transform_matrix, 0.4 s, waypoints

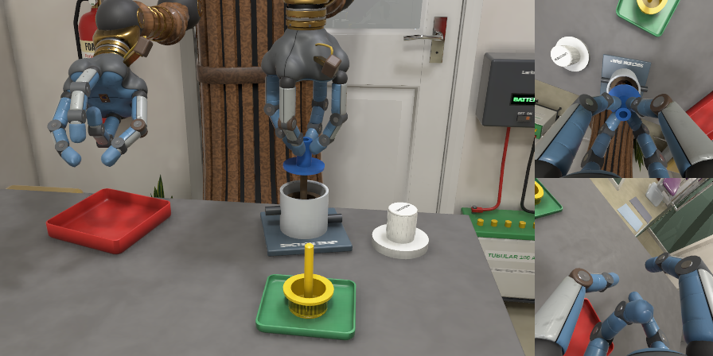R 714 -315 182, 81 -9 -58, -11 -99 0, 30, tips 0 -24 179, 59 0 179, 0 25 179, 26 0 114. L 668 11 172, 0 0 -100, 82 -57 0, 18, tips 0 18 179, 19 0 179, 0 -19 180, -19 0 178. Camera 1486 -118 470, -91 8 -40, 9 100 -1
right matrix: 0.580 -0.114 0.807 0.714 -0.069 -0.994 -0.090 -0.315 0.812 -0.003 -0.584 0.182; gripper: 0.030; thumb: 0.000 -0.024 0.179; index: 0.059 0.000 0.179; middle: 0.000 0.025 0.179; ring: 0.026 0.000 0.114
left matrix: 0.573 0.819 0.000 0.668 0.819 -0.573 0.001 0.011 0.001 -0.001 -1.000 0.172; gripper: 0.018; thumb: 0.000 0.018 0.179; index: 0.019 0.000 0.179; middle: 0.000 -0.019 0.180; ring: -0.019 0.000 0.178

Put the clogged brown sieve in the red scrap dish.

right matrix: 0.593 -0.012 0.805 0.695 -0.006 -1.000 -0.010 -0.257 0.805 0.001 -0.593 0.178; thumb: 0.000 -0.025 0.178
left matrix: 0.547 0.832 0.091 0.677 0.836 -0.549 -0.005 0.026 0.046 0.079 -0.996 0.202; gripper: 0.003; thumb: 0.000 0.008 0.174; index: 0.004 -0.001 0.171; middle: 0.000 -0.003 0.171; ring: -0.006 0.001 0.172
